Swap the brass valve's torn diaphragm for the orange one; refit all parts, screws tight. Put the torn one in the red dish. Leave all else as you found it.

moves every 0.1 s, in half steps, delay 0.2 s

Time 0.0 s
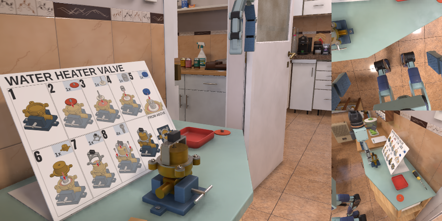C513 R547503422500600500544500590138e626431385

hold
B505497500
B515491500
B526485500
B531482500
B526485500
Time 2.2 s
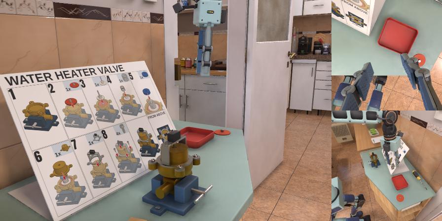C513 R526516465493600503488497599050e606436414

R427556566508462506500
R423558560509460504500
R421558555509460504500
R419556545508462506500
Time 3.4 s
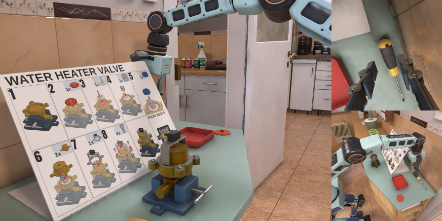C513 R485549492482598508421480558042e574472443

hold
hold
R499518502
R497536503
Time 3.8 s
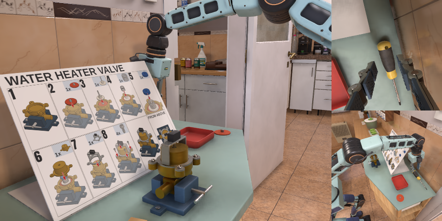C513 R484551492481598509419479554042e573472444

R492548503
R491548505
R491542505
R492536503
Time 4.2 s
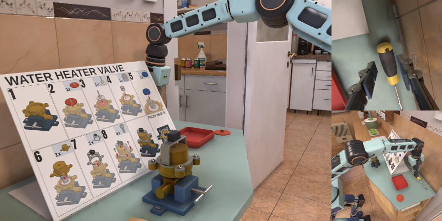C513 R483559492481598509419480555042e572475445

R495526502
R497518503
R499510502
hold
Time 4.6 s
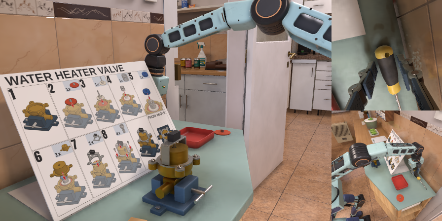C513 R481566493481598509419479555042e570479446

hold
hold
R500500500500500500489
hold
hold
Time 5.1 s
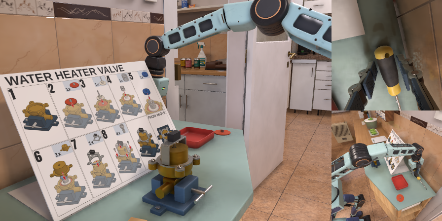C513 R481567493481598509419479555042e570480446

hold
R500500500500500500495
hold
R502488501497500503500
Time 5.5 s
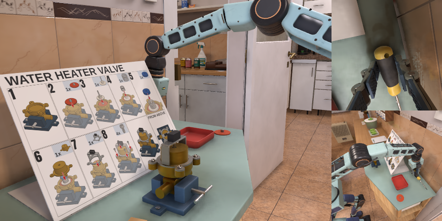C513 R481567493481598509419479555033e570480446

R505468504490498507500
R510444507481496513500
R515428511469494521500
R520414515458498530500
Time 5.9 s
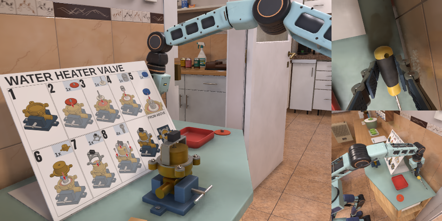C513 R482562494477597504419479555033e572479448

R521410516451504537500
R524412515448512545500
R524422515449518547500
R523432512453522547500e613508552
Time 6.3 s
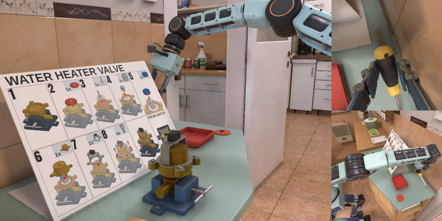C513 R486543497454585474425479562033e584480458

R521444512454526550500e621512547
R520458509456528551500e622522541
R518472508459530549500
R516484507461532548500
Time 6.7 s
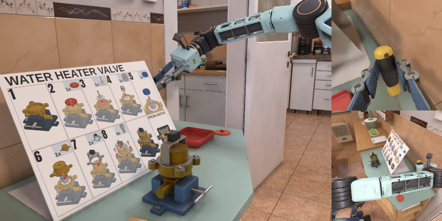C513 R491530499423551461446481582033e607481469

R515496505464532547500
R514506504470530544500
R512512503475526537500
R509516500480520531500
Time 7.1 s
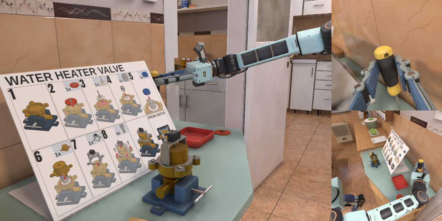C513 R494527501404510473472491596033e633495477

R505522498485516524500
R503522499491512516500
R498520499
R498518499
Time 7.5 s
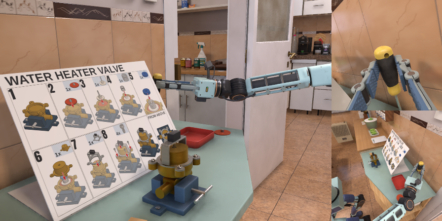C513 R496531501402486488488500599033e645522479

R498514499
R498508499501500494500
R497508501502500481500
R499506502503500469500
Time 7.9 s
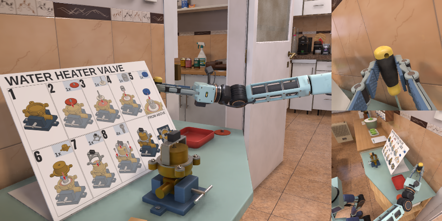C513 R496533501402484490489500599033e646529479

R499506502504500462500
R499506502505500459500
R499506502505500459500
R497508501504500456500
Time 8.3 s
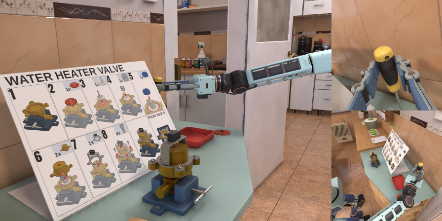C513 R496532501401506489489500599034e645511479

R497508501505502454500
R496508500506502452500
R497508501506502452500
R496508500506502452500
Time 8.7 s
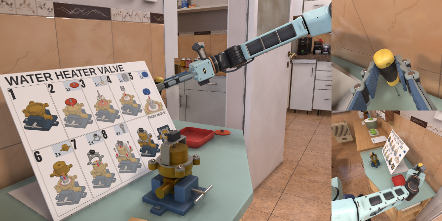C513 R496532501408536489488501599034e634479471

R496508500506502452500
R493506501507502450500
R494506499509502449500
R494506499509502449500
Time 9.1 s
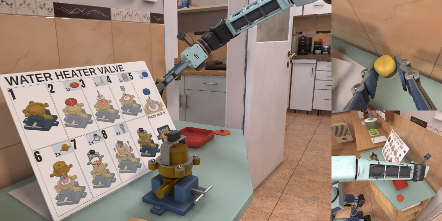C513 R495531501426567490488502599034e613460456

R493506501507502449500
R495504502507502459500
R497504501504502480500
hold
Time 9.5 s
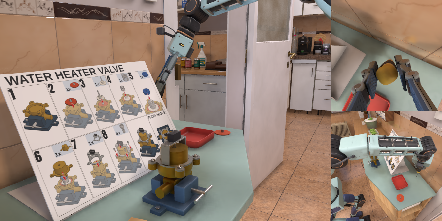C513 R494531501455589494489501599034e593460448

hold
hold
R497504497503500488500
R493504495503500477500
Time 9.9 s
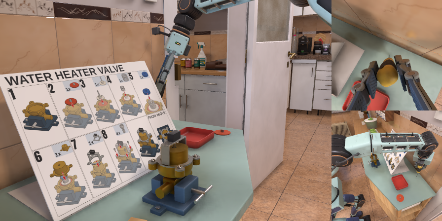C513 R494531501459591495489501599033e588462447

R492504494504500471500
R497504497503500473500
R498504499
R500504500501502494500
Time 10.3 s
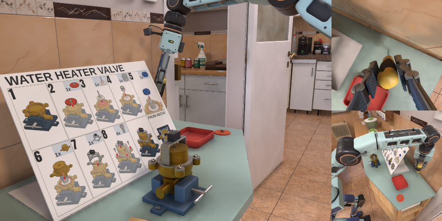C513 R493531500473596497489500599033e580468446

hold
hold
R519486487501504498490
R539468471497514497500
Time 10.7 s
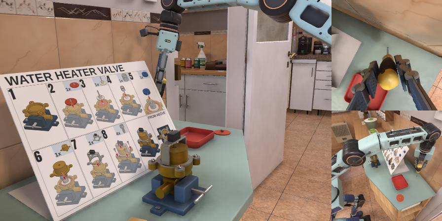C513 R493532500477597497489500599033e576472446

R554456452493534497500
R559462436490554493500
R557466425489560491500
R551468413488558493500
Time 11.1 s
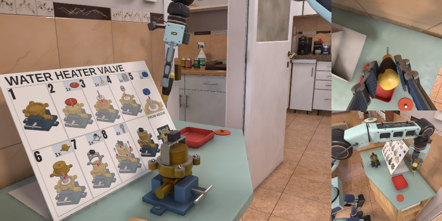C513 R501526492479598498508504600033e583460440

R547470409488558493500
R537470407489556491500
R529472404489554491500
R524472401491552492500
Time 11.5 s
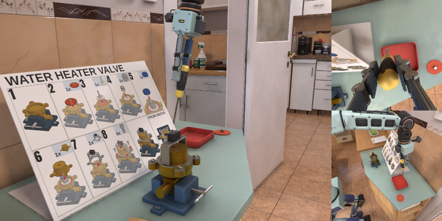C513 R513519473483599499551510585033e594444424

R517472398492552492500
R509474399494552493500
R501476398492554492500
R497476398492552492500
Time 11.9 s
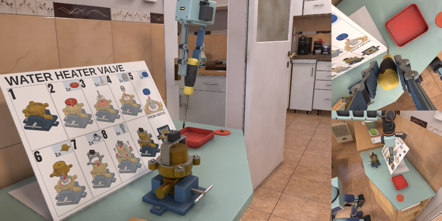C513 R517513451488599499581510557033e601436410

R489478401494552493500
R483478401495552496500
R474480399495554496500
R468484405496556494500
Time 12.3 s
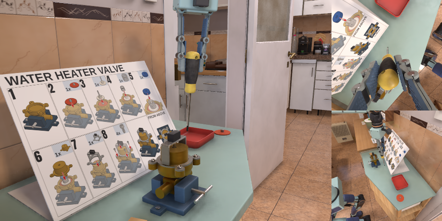C513 R516508429492600500598507520033e604434402

R464488414496554494500
R461492424498550495500
R463498440497546497500
R466502452499542497500
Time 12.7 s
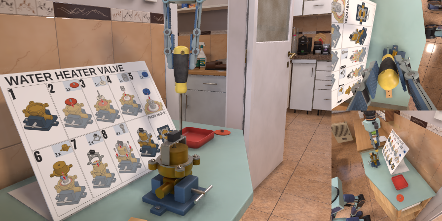C513 R509505409497600500598503479033e600435398

R476506470499536497500
R483508484499528497500
R492506494498516499500
hold
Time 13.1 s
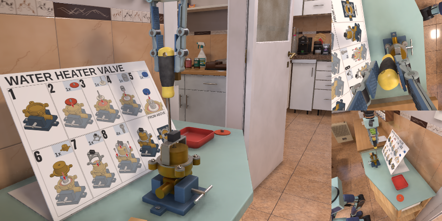C513 R503505399500600500587500451033e591438396

hold
hold
hold
R504506502502538501500
R506514501503568499500
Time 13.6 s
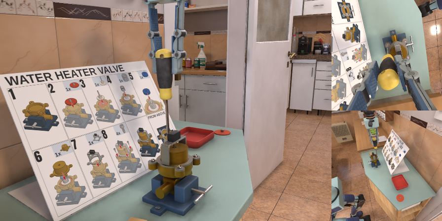C513 R502506399500600499585500447033e590439396

R504516500501542498500
R499516502500498500500
R497510501500446500500
R497504501500406500500
